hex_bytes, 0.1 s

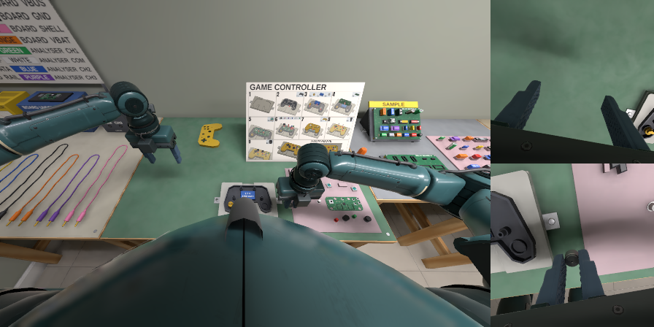R 142 476 217, 0 100 0, 100 0 4, 17. L -259 406 341, 0 100 0, 100 0 -1, 75. Base. Head 0 52. Camera 536, 0 78 62, 100 0 0

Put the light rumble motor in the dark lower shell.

86C7238038097FB637E01800800800800800800510800800800800800
